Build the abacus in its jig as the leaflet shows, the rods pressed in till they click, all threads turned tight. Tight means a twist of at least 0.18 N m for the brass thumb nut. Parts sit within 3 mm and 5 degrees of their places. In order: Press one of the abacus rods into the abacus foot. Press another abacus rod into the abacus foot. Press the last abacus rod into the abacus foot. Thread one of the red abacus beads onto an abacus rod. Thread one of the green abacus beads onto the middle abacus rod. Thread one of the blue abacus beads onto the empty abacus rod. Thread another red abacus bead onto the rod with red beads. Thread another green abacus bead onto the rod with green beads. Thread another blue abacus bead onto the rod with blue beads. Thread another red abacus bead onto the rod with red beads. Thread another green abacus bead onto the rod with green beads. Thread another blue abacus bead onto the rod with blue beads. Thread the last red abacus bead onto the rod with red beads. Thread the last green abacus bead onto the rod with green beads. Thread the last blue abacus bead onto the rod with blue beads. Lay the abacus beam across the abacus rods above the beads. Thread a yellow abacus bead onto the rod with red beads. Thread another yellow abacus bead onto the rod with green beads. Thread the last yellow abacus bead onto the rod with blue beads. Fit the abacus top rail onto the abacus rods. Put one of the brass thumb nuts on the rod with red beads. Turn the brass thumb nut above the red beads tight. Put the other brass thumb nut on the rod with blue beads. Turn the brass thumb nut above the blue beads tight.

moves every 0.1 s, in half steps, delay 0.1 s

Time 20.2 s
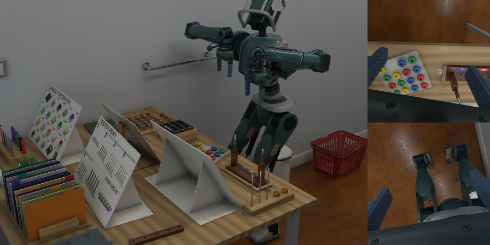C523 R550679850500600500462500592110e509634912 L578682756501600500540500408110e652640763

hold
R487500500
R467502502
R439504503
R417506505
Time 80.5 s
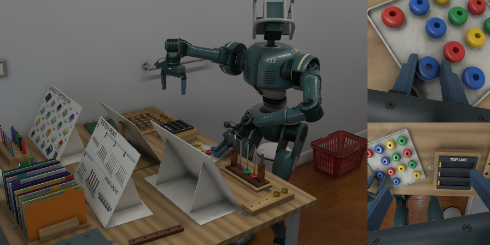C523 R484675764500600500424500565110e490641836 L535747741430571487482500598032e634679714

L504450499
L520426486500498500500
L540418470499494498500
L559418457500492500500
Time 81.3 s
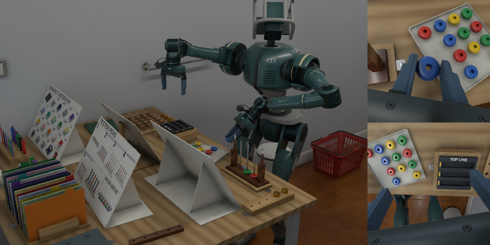C523 R484675764500600500424500565110e490641836 L549721730432571482474500597032e653662711

L552438419499482498500
L530446408499480498500
L506458404500480500500
L490470414500484500500
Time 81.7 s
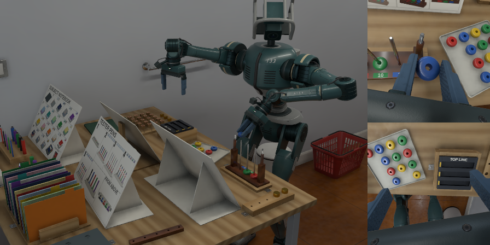C523 R484675764500600500424500565110e490641836 L560708713435571473462500592032e668655714

L485478435500488500500
L489488464
hold
hold
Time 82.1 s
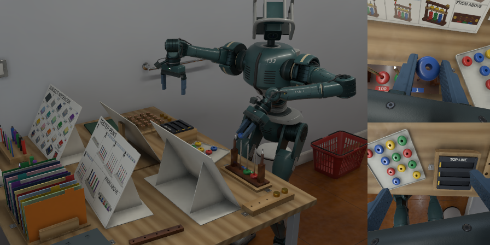C523 R484675764500600500424500566110e490641836 L558704699438571468454500589032e666653714

hold
hold
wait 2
L503502501
hold
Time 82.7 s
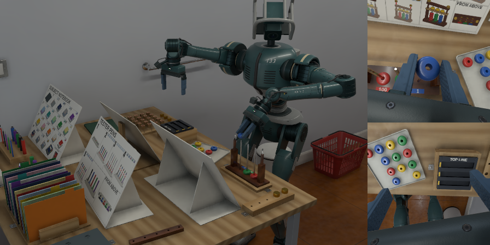C523 R484675764500600500424500565110e490641836 L558704699437571467454500589032e666653714

L500500500
hold
L498500501
L498508501
L497518499
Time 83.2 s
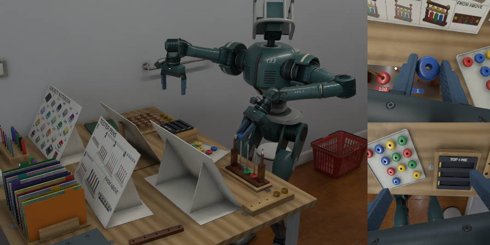C523 R484675764500600500424500565110e490641836 L558704699437571467454500589032e666653714

L499524498
L499522498
L500522500
L498526501
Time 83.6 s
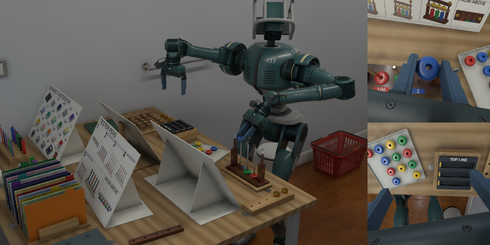C523 R484675764500600500424500565110e490641836 L557708699438571468454500589032e666654713

L500538500
L499552498
L499566498
L499574498
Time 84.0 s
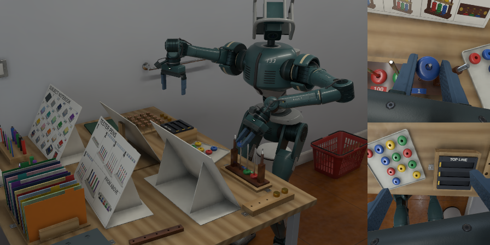C523 R484675764500600500424500565110e490641836 L557716699438571467454500589032e664658713

L500576500501498502500e489532498
L499574498
L497570499
L499562498
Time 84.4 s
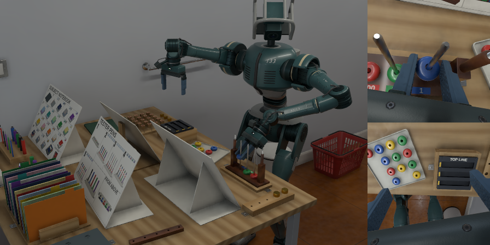C523 R484675764500600500424500566110e490641836 L557731699437571467453500589032e662665712

L499548498
L499536498500500500510
L499520498500500500503
hold
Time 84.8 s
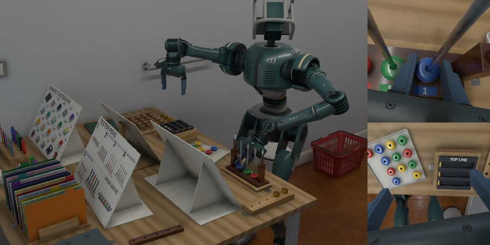C523 R484675764500600500424500566110e490641836 L557742699437571467454500589037e660671713

hold
hold
hold
hold
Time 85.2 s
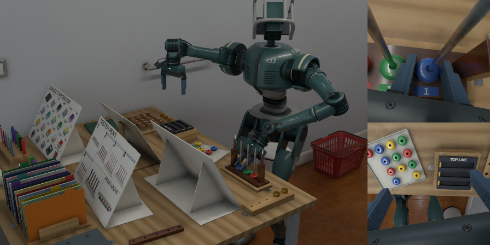C523 R484675764500600500424500565110e490641836 L557743699437571467454500589035e660671713

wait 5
L516490509
L534480522
L541466543
L532456559498502501500
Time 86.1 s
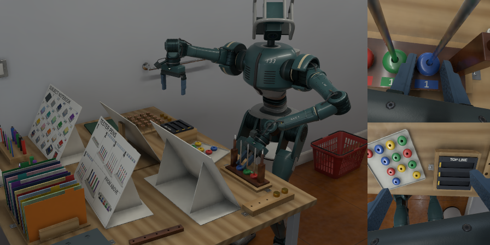C523 R484675764500600500424500565110e490641836 L562740702437571467453500589035e666669714

L503450573500504500500
L474452582499504498505
L451460586499504498500
L438472582500504500500
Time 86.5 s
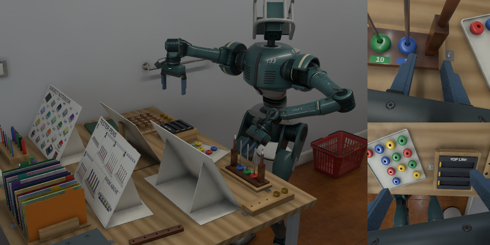C523 R484675764500600500424500566110e490641836 L562731715437571468455500589038e665668713

L430486577502506499500
L422500571
L417516564500504500500
L416528562500504500500e392524514
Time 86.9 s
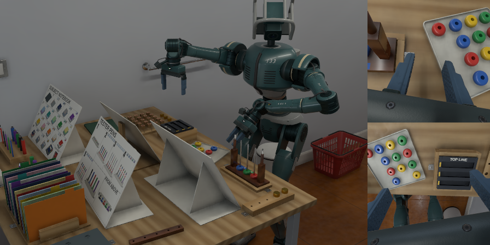C523 R484675764500600500424500566110e490641836 L546728733436571470458500591040e641671712

L421538557500504500500
L427542550501504502500
L439540542
L455528529500502500500
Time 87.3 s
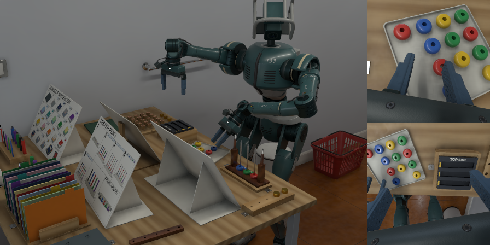C523 R484675764500600500424500566110e490641836 L531735743435571472460500592040e626676716

L476514515
hold
L500500500
hold
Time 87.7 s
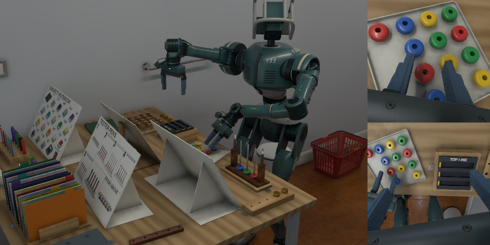C523 R484675764500600500424500565110e490641836 L525738747435571472461500592040e619679719

L500502500
L500512500
L502524499
L500528500
L500526500
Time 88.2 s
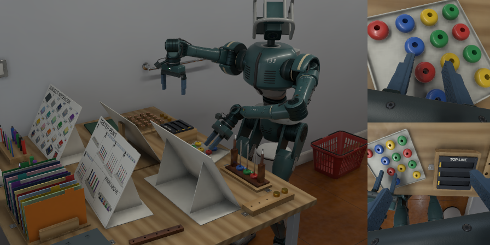C523 R484675764500600500424500565110e490641836 L525741747435571473461500592040e619680719

L500524500
L501522497
L500514500
hold
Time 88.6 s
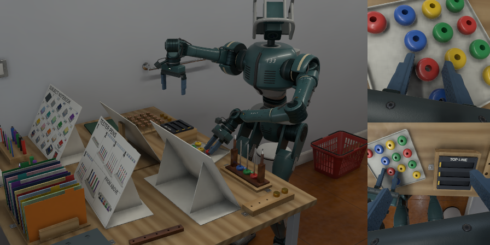C523 R484675764500600500424500565110e490641836 L525746747435571473461500592040e619684720

L500500500
L499498498500502500485
hold
L500500500500500500500
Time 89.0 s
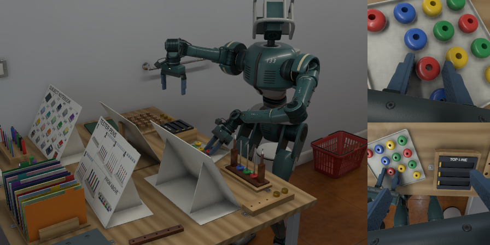C523 R484675764500600500424500565110e490641836 L525746747435571473462500592039e619684720

hold
hold
hold
L500478500
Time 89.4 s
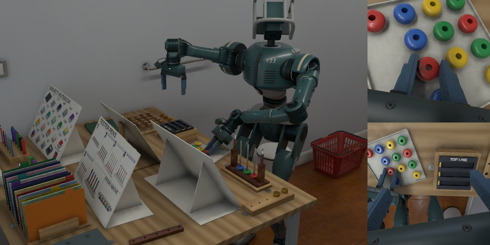C523 R484675764500600500424500565110e490641836 L525746747435571473462500592030e619684720

L504454499
L520432486500498500500
L539428473500494500500
L557428458500492500500
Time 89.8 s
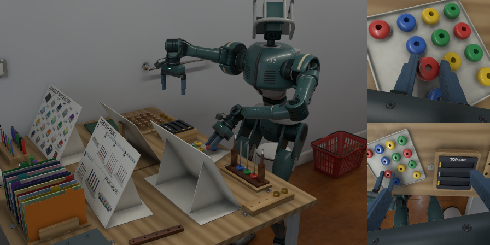C523 R484675764500600500424500566110e490641836 L527738746435571473461500592030e621679718

L566434448500492500500
L571440444500490500500
L572442442500490500500
L571444438500490500500
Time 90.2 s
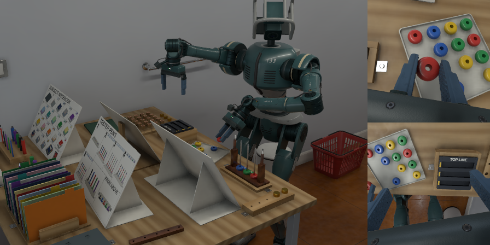C523 R484675764500600500424500565110e490641836 L540724736436571469456500590030e636670712

L570448434500490500500
L568452429500488500500
L566456425500488500500
L560460419500488500500
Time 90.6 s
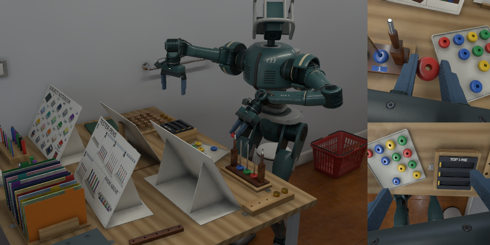C523 R484675764500600500424500565110e490641836 L556712721439570464448499586030e660661712

L555464412500488500500
L544472405499488498500
L535480398499486498500
L524486396500486500500
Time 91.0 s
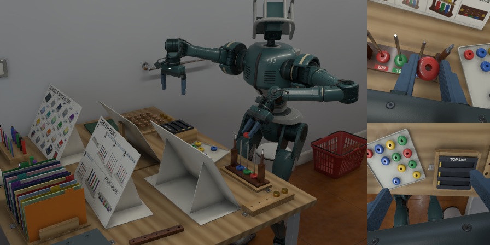C523 R484675764500600500424500565110e490641836 L566706705442571459442500581030e671659715

L518492398498488501500e510492505
L512496415498490501500
L507496438500492500500
L503498467
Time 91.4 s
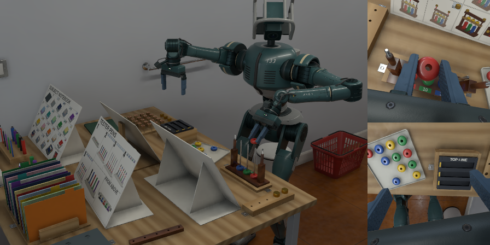C523 R484675764500600500424500566110e490641836 L570704683446571454435500576030e674657716

hold
hold
hold
hold
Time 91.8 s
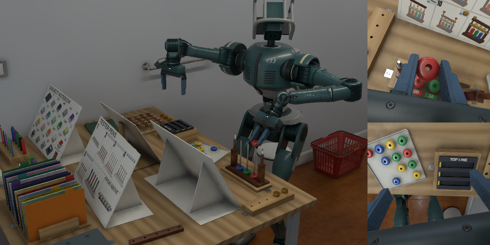C523 R484675764500600500424500565110e490641836 L570704680447571453434500575030e674657716

L501510502
L501518502
L502524499
L500522500
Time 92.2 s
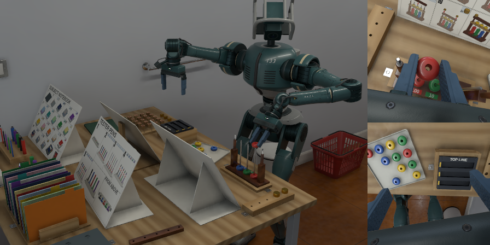C523 R484675764500600500424500565110e490641836 L571707680447571453434500575030e674658716

L500526500
L500534500
L500550500
L500564500
